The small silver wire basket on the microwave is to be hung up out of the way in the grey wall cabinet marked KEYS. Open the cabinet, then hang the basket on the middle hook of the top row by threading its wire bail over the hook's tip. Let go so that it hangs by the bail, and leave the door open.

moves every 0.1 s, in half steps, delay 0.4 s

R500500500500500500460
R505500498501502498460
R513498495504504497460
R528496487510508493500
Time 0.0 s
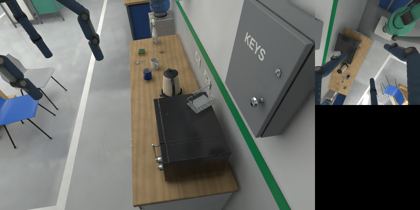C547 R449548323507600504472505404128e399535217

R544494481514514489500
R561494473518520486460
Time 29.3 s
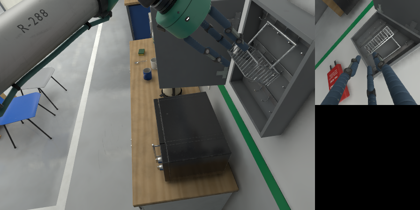C547 R536565353574567507489500599055e415545243

Re502482501
hold
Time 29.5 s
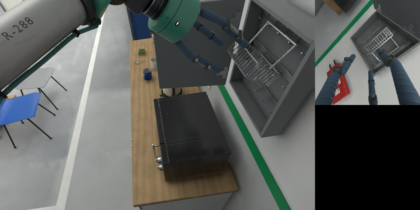C547 R534565353576564508489501599084e413545240

hold
hold
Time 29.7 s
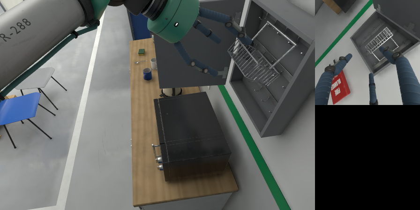C547 R534565353576564508489500599100e413544240

hold
hold
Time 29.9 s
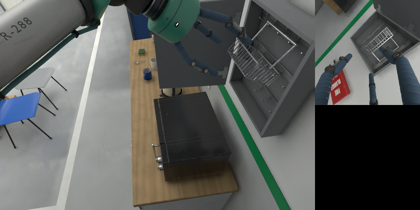C547 R534565353576564508489501599100e413544240

hold
hold
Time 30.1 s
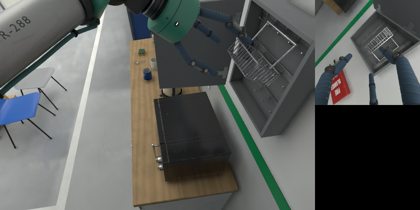C547 R534565353576564508489500599100e413544240

hold
hold
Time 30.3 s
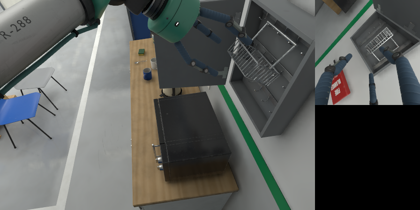C547 R534565353576564508489500599100e413544240

hold
hold
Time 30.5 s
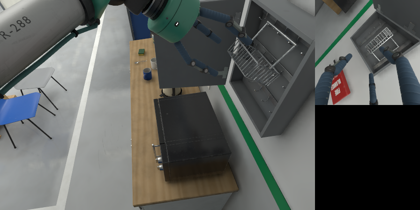C547 R534565353576564508489500599100e413544240

hold
hold
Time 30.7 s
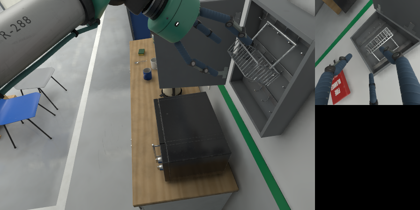C547 R534565353576564508489500599100e413544240

done
